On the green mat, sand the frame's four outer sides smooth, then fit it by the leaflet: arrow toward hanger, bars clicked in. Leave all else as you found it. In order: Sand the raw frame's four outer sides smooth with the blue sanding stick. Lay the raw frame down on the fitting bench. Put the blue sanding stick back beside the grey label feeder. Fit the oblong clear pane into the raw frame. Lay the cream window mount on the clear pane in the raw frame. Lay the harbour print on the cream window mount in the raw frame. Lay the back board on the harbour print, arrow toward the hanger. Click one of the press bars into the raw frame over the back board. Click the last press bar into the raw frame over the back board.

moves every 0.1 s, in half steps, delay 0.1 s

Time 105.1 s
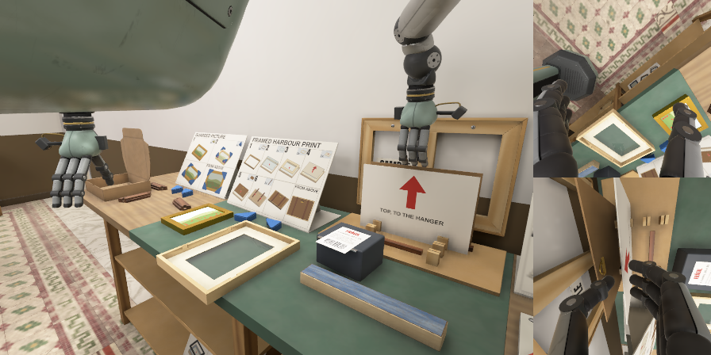C514 R602533423513598512432517429021t500480645i523518647m500518646r477518647e577444343 L397547406499600501498499600126t500584640i523418642m500417642r477418642e345451361

R502536499501500502500t500503499i500499500m500499500e488542511
R502534499t500509497i500496499m500497499r500496499
R501530496t500503500i500497500m500497500r500498500
R497522495t500505498i500497499m500497499r500497499
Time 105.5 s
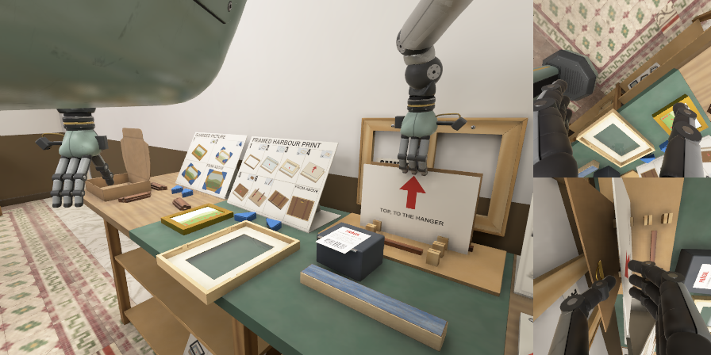C514 R603540424511599512432516429016t500483644i523517647m500517646r477516647e575450345 L397547406499600501498499600126t500584640i523418642m500417642r477418642e345451361

R497510495t500511496i500494498m500493498r500493498
R499502496t500498501i500500501m500499500r500500501
Ri500501501m500501501r500502501
Rt500496502i500501501m500502501r500501501
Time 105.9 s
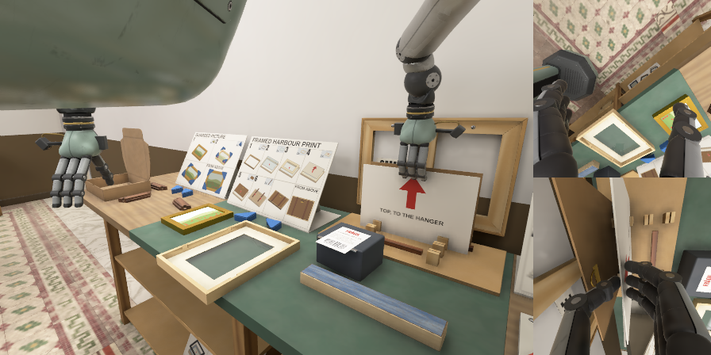C514 R602543424511599512432516429004t500490642i523512646m500512645r477512646e575452345 L397547406499600501498498600126t500584640i523418642m500417642r477418642e345451361

Rt500502501i500496500m500497501r500496500
Ri500495500r500495500
Rt500504500i500495500m500495500r500495500
Rt500504500i500495500m500494500r500495500
